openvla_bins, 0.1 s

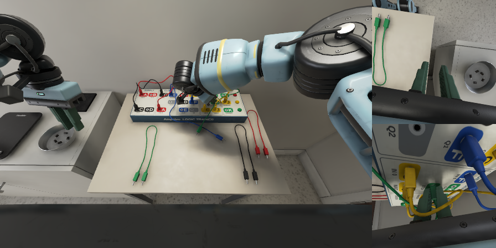R 114 -107 568, 57 18 80, -50 -70 51, 11. L -320 4 371, -3 79 61, -99 -9 7, 22. Base. Head 0 54. Camera 1263, 0 -59 -81

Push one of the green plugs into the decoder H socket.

128 128 128 128 128 128 0 128 128 128 128 128 128 50 128 128 128 128 128
